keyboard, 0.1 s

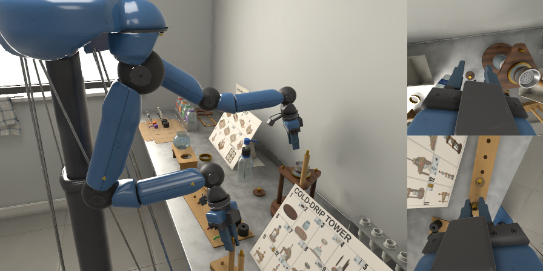R 92 674 732, 28 93 -25, -66 0 -75, 19. L 398 563 1223, 26 97 1, 1 1 -100, 48. Base. Camera 824, 0 40 92, 100 -1 0

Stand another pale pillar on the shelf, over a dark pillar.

R> d6 r15 w9 i1 q1 x19 L> a2 w21 q2
